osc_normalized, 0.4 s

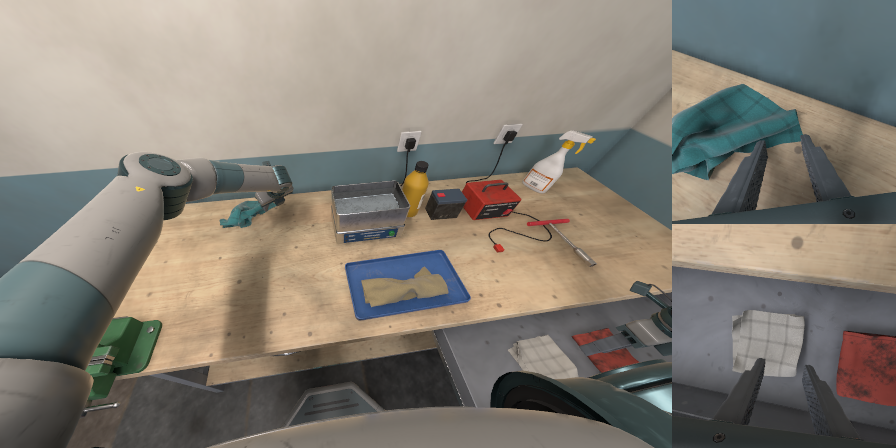R 187 -744 892, 0 14 -99, 0 -99 -14, 50. L 848 159 934, 47 29 -83, 52 -85 0, 45. Base. Head -8 48. Camera 133 -15 1581, 66 -9 -75, -14 -99 0

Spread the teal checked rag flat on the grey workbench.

[0.000, 0.000, 0.000, 0.000, 0.000, 0.000, 0.22, 0.075, 0.044, -0.060, 0.000, 0.000, 0.000, 0.30, 0.000, 0.000, 0.000, 0.000, 0.000]
